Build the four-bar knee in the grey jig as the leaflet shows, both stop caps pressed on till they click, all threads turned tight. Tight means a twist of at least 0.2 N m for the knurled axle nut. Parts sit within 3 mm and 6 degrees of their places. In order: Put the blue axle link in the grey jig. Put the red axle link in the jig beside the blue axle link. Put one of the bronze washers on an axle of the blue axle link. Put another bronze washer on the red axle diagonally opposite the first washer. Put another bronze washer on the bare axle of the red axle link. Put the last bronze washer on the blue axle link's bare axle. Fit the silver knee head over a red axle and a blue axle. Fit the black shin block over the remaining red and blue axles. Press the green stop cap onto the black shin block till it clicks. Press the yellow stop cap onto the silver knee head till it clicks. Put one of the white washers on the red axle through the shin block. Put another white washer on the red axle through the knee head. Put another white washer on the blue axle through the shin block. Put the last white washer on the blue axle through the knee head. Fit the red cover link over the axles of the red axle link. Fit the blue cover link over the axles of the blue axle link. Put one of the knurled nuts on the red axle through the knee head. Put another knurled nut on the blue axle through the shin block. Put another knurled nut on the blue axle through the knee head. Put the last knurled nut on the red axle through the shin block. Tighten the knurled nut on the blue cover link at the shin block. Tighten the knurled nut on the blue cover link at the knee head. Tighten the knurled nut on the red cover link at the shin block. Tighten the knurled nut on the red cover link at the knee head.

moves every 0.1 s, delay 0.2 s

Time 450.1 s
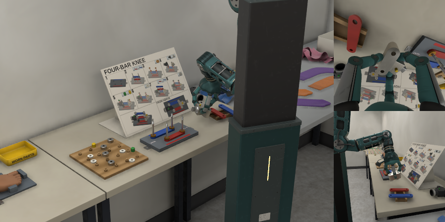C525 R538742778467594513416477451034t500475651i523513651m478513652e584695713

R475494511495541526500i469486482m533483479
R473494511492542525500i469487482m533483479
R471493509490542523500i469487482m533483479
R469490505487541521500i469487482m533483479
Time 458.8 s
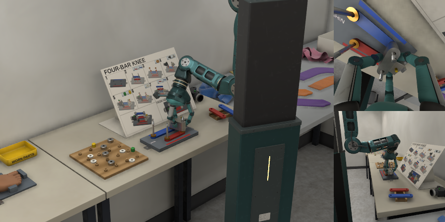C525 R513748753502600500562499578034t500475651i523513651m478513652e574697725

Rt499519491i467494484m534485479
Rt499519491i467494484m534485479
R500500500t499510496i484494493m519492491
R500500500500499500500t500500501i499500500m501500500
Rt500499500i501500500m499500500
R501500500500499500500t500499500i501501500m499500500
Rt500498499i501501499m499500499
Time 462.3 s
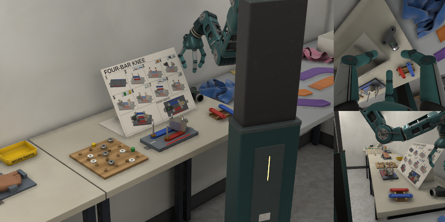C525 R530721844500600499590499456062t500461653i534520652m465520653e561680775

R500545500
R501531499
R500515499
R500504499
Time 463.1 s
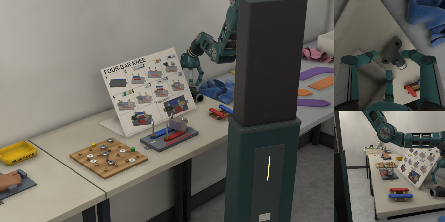C525 R528745848500600500587500450062t500461653i534520652m465520653e560680775

R502505498
R502506497
R502507497
R502512498
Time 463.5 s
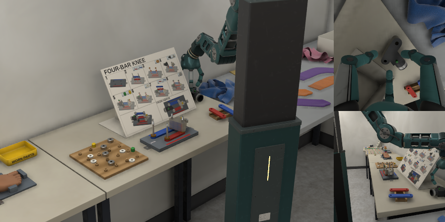C525 R529746847500600500587500450062t500461653i534520652m465520653e560680775

R501517500
R500517501
R500514500
R500509500
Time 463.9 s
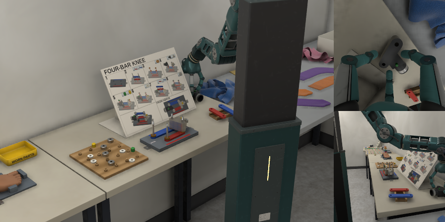C525 R530752847500600500587500450062t500461653i534520652m465520653e560680775

R500505500
hold
hold
hold
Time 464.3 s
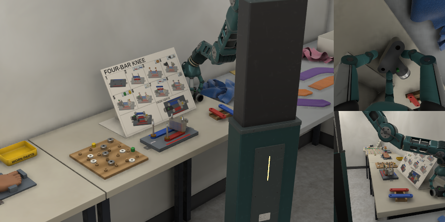C525 R530755847500600500587500450062t500461653i534520652m465520653e560679776

Rt500505500i496498500m505497500
hold
Rt500505500i496498500m505497500
Rt500505500i496498500m505497500
Rt500505500i496498500m505497500
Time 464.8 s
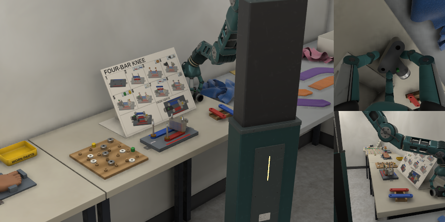C525 R530755847500600500587500450054t500465653i531518652m469518653e560679776

Rt500505500i501500500m505497500
R499500500t500505500i501500500m505497500
Rt500505500m501499500
Rt500505500m500500499
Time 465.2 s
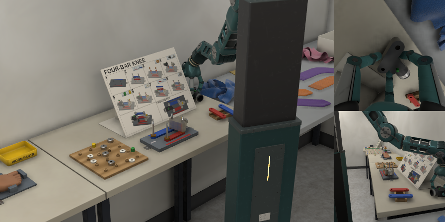C525 R530755847500600500587500450045t500471652i530517653m474515653e560679776

Rt500501500i498499500m503498499
Rt500509496i486492495m515491494
Rt500514493i478488491m521488490
Rt500517492i476486489m522487488
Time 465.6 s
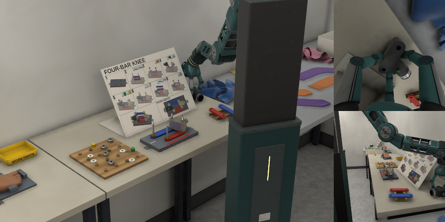C525 R529755847500600500587500450042t500475653i531518653m477513652e560679776

Rt500517492i475486489m523487488
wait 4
R500498500
hold
hold
R500492500
R502485501
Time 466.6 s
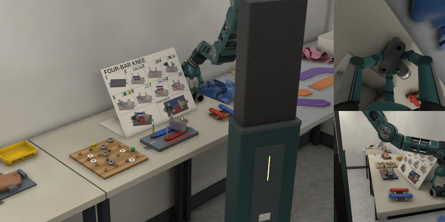C525 R529755847500600500587500450038t500476652i529517652m479512652e560679776

R508483507
R515484511500499500500t500518492i474485488m524487487
R521486508500493500500t500520490i471483485m527485484
R524490501500486500500t500523488i468481482m530484481
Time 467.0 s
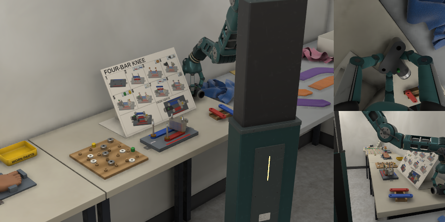C525 R531750849500600500587500450038t500476652i529517652m479512652e561680776

R524492492502476500500t500524488i467480482m531483480
R522491486505468500500m531483480
R521491481511462499500m531483480
R521490478516459499500
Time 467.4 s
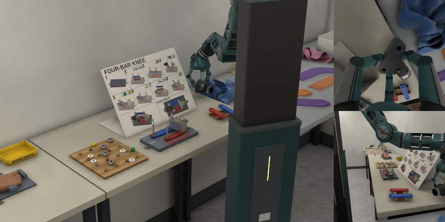C525 R541746848500600503597501475037t500477651i529517652m479512652e566679777

R521490476519459497500
R521490477520459493500
R520491478522461489500m531484480
R520491478523462487500m531484480
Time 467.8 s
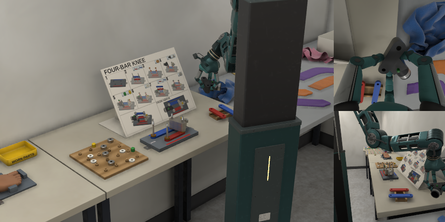C525 R550742839495597526594496533037t500477651i529517652m479512652e571687766

R519492477522463483500m531484480
R520492478521464479500i468480482m531484480
R520491478518466476500i468480482m531484480
R521490478515467472500i468480482m531484480
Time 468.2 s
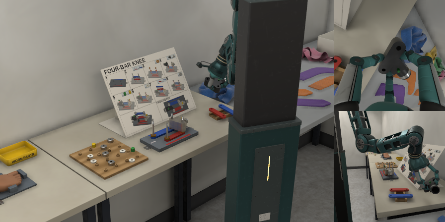C525 R558738831493585552559461571037t500477651i529517652m479512652e573693750

R521490478511467469500i468480482m531484480
R521490478507467467500i468480481m531484480
R521489479504468467500i468480481m531484480
R521489479501468466500i468480481m531484480
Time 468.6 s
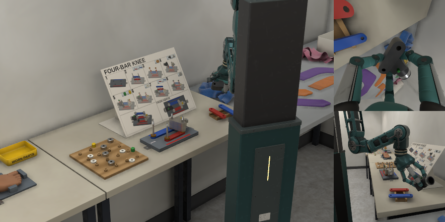C525 R567734821496576565499435576037t500477651i529517652m479512652e572696735

R521489479496468466500i468480481m531484480
R520489479492468467500i468480481m531484480
R520489480488467470500i468480481m531484480
R519489481484466473500i468480481m531484480
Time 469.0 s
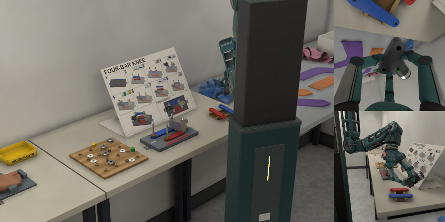C525 R577730812502578563437452561037t500477651i529517652m479512652e573697725

R517489483478468480500i468480481m531484480
R515491485471470486500i468480481m531484480
R512492487469471492500t501523488i468480481m532484480
R508493487470473497500t501523488i468480481m532484480
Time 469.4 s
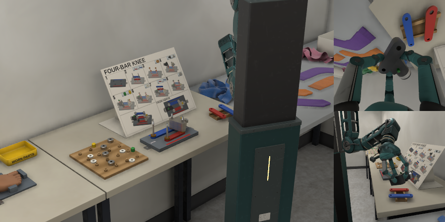C525 R584726803505591541404492528037t500477651i529517652m479512652e573697722

R502495486477476500500t501523488i468479481m532484480
R497496487484480501500t501523488i468479481m532485480
R497498491491488501500t501523488i468479481m532485480
Rt501523488i468479481m532485480
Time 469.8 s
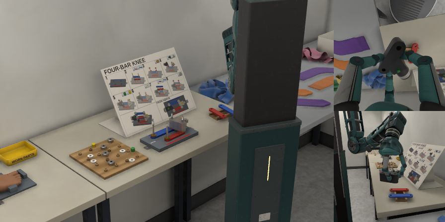C525 R587724797500600504400500492037t500477651i529517652m479512652e572696733

Rt501523488i468479481m532485480
Rt501523488i468479481m532485480
Rt501523488i468479481m532485480
Rt501523488i468479481m532485480
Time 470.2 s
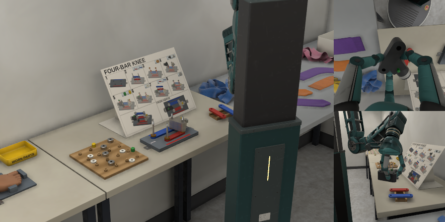C525 R586724795499600499401499485037t500477651i529517652m479512652e572696734

R499499499t501523488i468479481m532485480
R499500499t501523488i468479481m532485480
Rt501523488i468479481m532485480
Rt501523488i468479481m532485480
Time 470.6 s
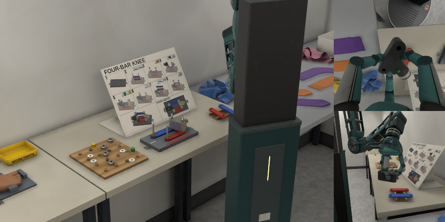C525 R586724795499600499401499485037t500477651i529517652m479512652e572696734

Rt501523488i468479481m532485480
Rt501523488i468479480m531485480
Rt501523488i467479480m531485480 B497500500
Rt501523488i467479480m531485480 B488500500
Rt501523488i467479480m531485480 B474500500
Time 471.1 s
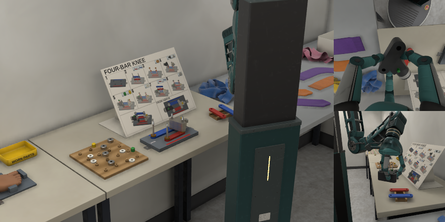C525 R586724795499600499401499485037t500477651i529517652m479512652e572696734

Rt501523488i467479480m531485480 B461500501
Rt501523488i467479480m531485480 B450500502
Rt501523488i467479480m531485480 B442500502
Rt501523488i467479480m531485480 B437500502
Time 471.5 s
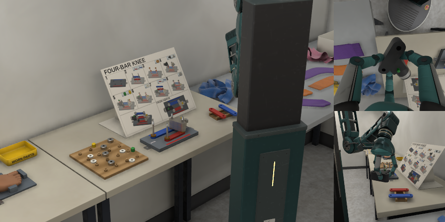C525 R590725784499600499401499485037t500477651i529517652m479512652e575696725

Rt501523488i467478480m531485480 B436500502
Rt501523488i467478480m531485480 B438500501
Rt501523488i467478480m531485480 B443500501
Rt501523489i467478480m531485481 B451500500
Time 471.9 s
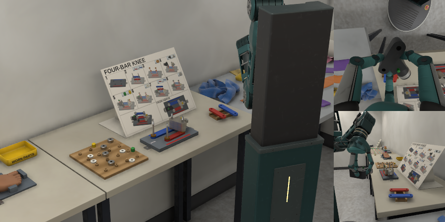C525 R597724758499600499401499485037t500477651i529516652m479512652e582696700

Rt501523489i467478480m531486481 B460500500
Rt501523489i467478480m531486481 B472500500
Rt501523489i467478480m531486481 B487500500
Rt501523489i467478480m531486481 B498500503
